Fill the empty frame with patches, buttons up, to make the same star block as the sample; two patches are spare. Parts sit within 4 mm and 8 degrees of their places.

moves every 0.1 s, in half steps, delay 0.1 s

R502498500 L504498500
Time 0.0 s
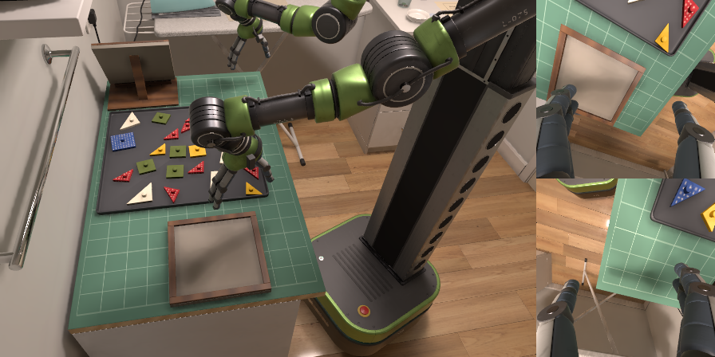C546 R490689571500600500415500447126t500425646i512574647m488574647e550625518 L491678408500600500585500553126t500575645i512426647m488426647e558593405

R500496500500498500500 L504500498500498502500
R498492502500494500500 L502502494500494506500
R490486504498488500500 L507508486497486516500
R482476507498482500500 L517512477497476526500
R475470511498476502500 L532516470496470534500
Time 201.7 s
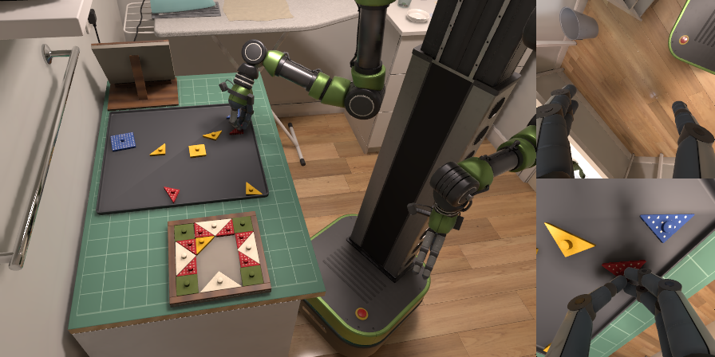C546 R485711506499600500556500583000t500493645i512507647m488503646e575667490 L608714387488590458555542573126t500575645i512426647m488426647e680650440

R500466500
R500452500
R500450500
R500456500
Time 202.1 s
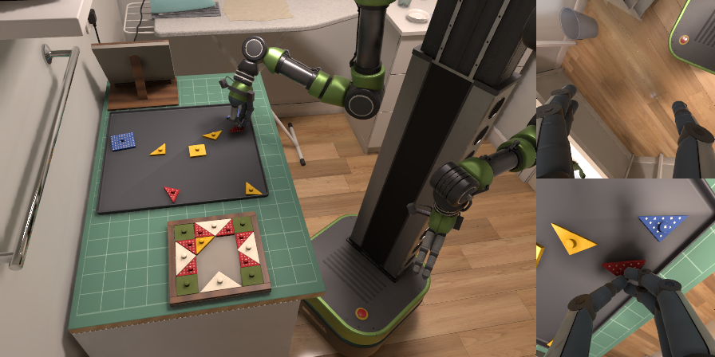C546 R485706506499600500556500583000t500493645i512507647m488503646e574667490 L608714387488590458555542573126t500575645i512426647m488426647e680650440

R500470500
hold
hold
hold
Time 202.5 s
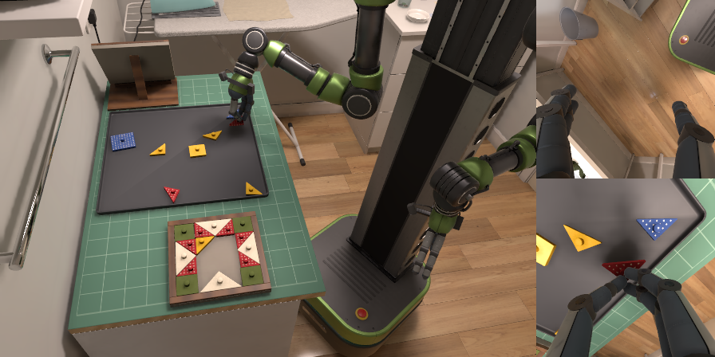C546 R485701506499600500556500583000t500493645i512507647m488503646e573668491 L608714387488590458555542573126t500575645i512426647m488426647e680650440

hold
R500490490500496498500
R500484478500490498500
R501484451500476500500
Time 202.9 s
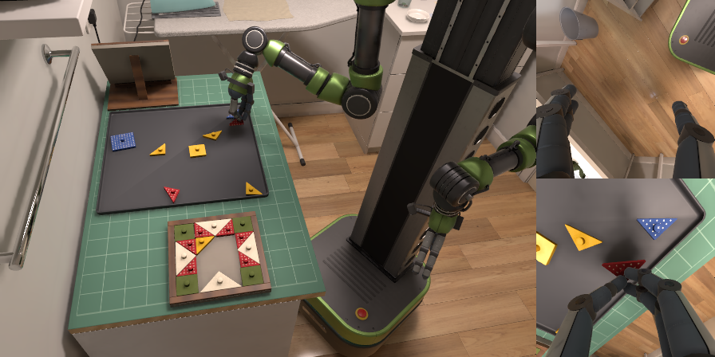C546 R485700505500600500555500584000t500493645i512507647m488503646e572668491 L608714387488590458555542573126t500575645i512426647m488426647e680650440

R503490423500464500500
R503496389498448500500
R504498362498436500500
R504498344498426500500
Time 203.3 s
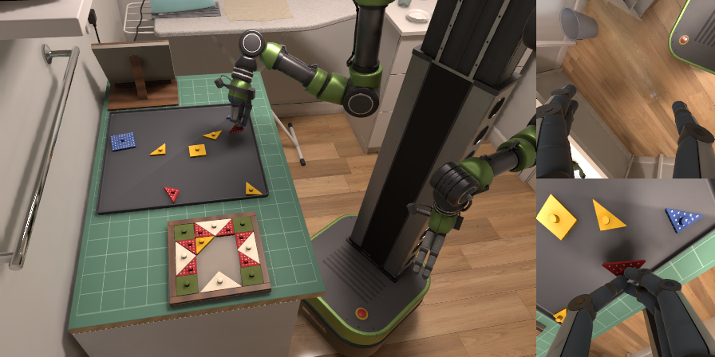C546 R485699490500600500533500594000t500493645i512507647m488503646e573668494 L608714387488590458555542573126t500575645i512426647m488426647e680650440

R506500334498424500500
R504500330498424500500
R505500328498428500500
R505500328498430500500
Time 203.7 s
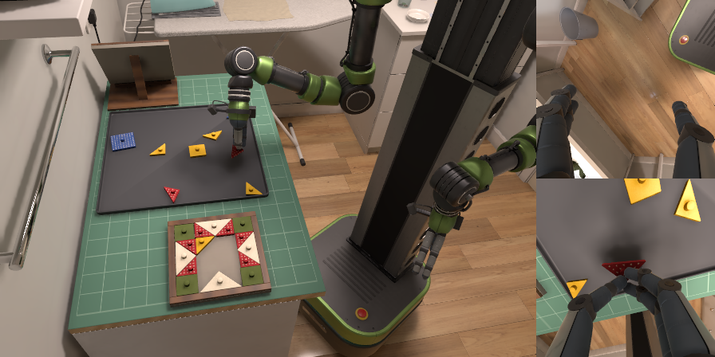C546 R486699464500600501492499600000t500493645i512507647m488503646e565669497 L608714387488590458555542573126t500575645i512426647m488426647e680650440

R507498328498434500500
R505498328498438500500
R505498328496442499500
R505498328496444499500
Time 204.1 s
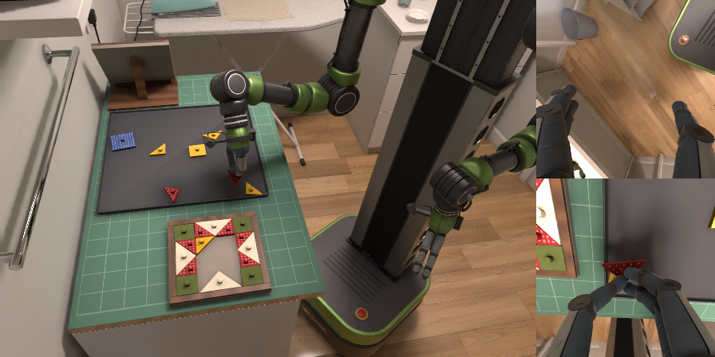C546 R487699437500600501459499591000t500493645i512507647m488503646e552668492 L608714387488590458555542573126t500575645i512426647m488426647e680650440

R505498328496448499500
R505498328498452500500
R507498328498454500500
R506500332498458500500
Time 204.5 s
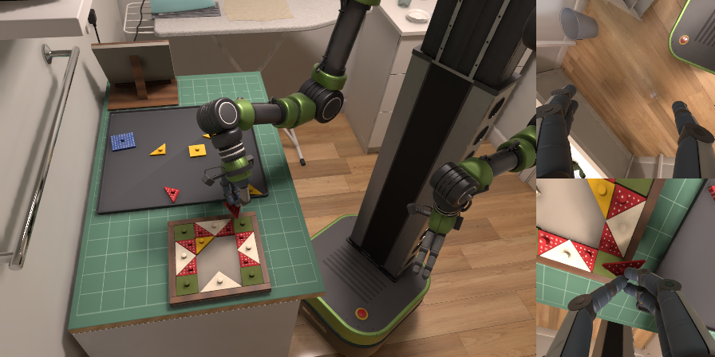C546 R487699410500600501435499576000t500493645i512507647m488503646e539665478 L608714387488590458555542573126t500575645i512426647m488426647e680650440

R507502338498462500500
R506508354498468500500
R504514372498472500500
R503516401498478500500
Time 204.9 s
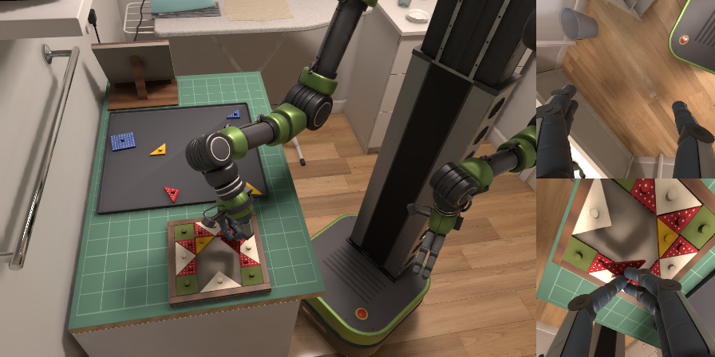C546 R488701386500600501422500562000t500493645i512507647m488503646e530657462 L608715387488590458555541573126t500575645i512426647m488426647e680650440

R502516425498484502500
R501512451498490502500
R499510471
hold
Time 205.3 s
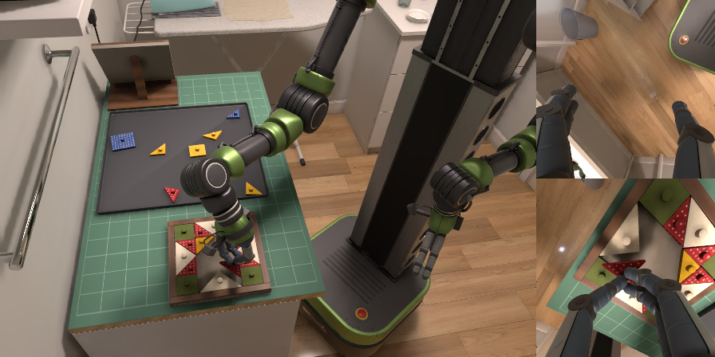C546 R488703376500600501418500557000t500493645i512507647m488503646e526652454 L608714387488590458555541573126t500575645i512426647m488426647e680650440

R501502496498498500500
hold
hold
hold
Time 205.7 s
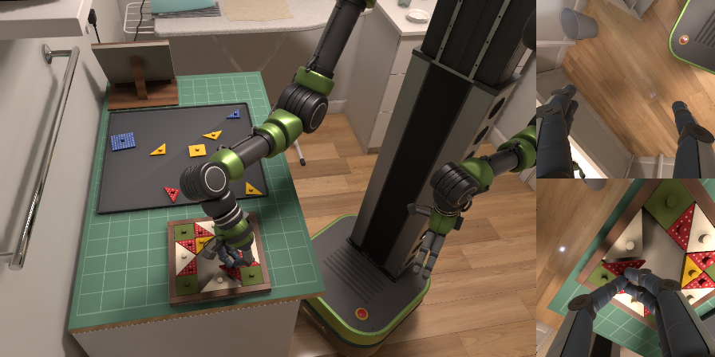C546 R488704375500600500417500556000t500493645i512507647m488503646e526652453 L608714387488590458555541573126t500575645i512426647m488426647e680650440

hold
hold
hold
R501498504
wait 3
R502508502500502500500
R502516502
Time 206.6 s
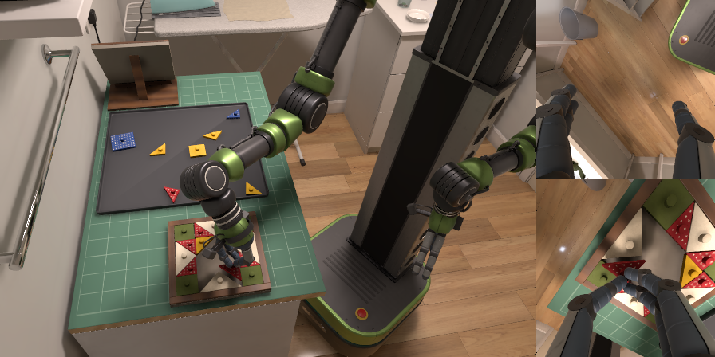C546 R488703375500600500417500556000t500493645i512507647m488503646e526652454 L608714387488590458555541573126t500575645i512426647m488426647e680650440

R502522502
R502522500
R504518499
R505514495
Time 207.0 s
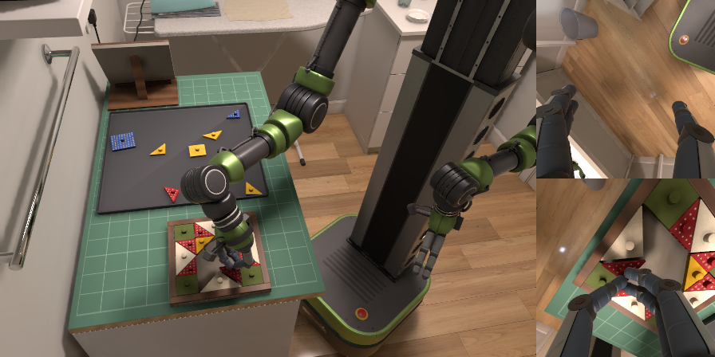C546 R488707376500600500418500557000t500493645i512507647m488503646e526652454 L608714387488590458555541573126t500575645i512426647m488426647e680650440

R505508495
R505508497
Rt500501499i500498499m500501500
Rt500496500i500503500m500506501
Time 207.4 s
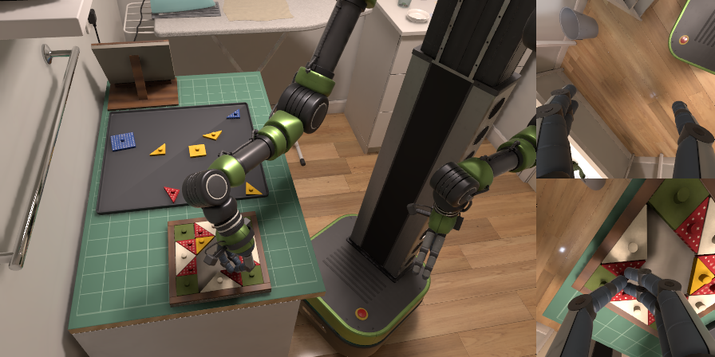C546 R489709375500600500418500557000t500493645i512507647m488503646e527652453 L608714387488590458555541573126t500575645i512426647m488426647e680650440

Rt500493500i500506500m500509501
hold
Ri500505500
Ri500502500m500503500
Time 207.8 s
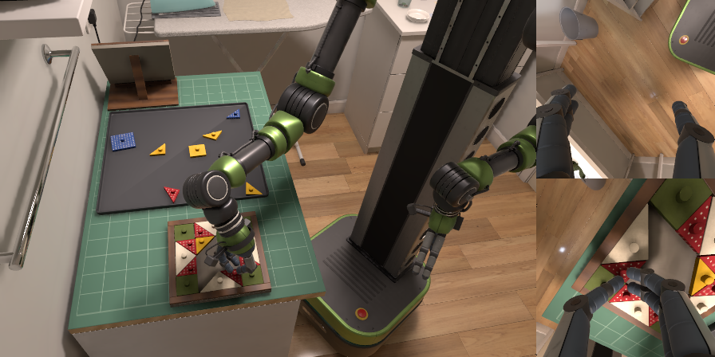C546 R489709375500600500418500557007t500487645i512512647m488511647e527652453 L608714387488590458555541573126t500575645i512426647m488426647e680650440

R500498502
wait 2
R502486502
R501474504
R500462512500502500500
